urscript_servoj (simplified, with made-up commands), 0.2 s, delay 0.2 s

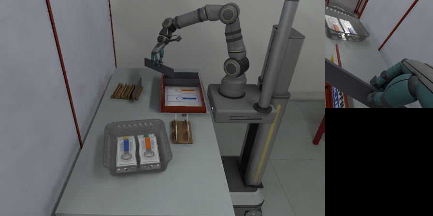R joints 43 10 22 103 42 62 -77, 465 -32 183, -8 19 -98, 76 65 7, 0, tips 13 33 105, 21 44 106, 6 47 106. Torso joints 533. Base. Camera 433 1209 731, 1 -83 -55, -100 -1 0
servoj([0.7520, 0.1799, 0.3886, 1.7996, 0.7393, 1.0907, -1.3477])
rq_move(255)
set_thumb([0.013, 0.033, 0.105])
set_index([0.021, 0.044, 0.106])
set_middle([0.006, 0.047, 0.106])
set_torso([0.533])
set_base([0.000, 0.000, 0.0000])

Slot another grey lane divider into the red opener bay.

servoj([0.8186, 0.0787, 0.3805, 1.8658, 0.6599, 1.4973, -1.7395])
rq_move(253)
set_thumb([0.014, 0.044, 0.101])
set_index([0.019, 0.040, 0.104])
set_middle([0.005, 0.042, 0.104])
set_base([0.000, 0.000, 0.0001])
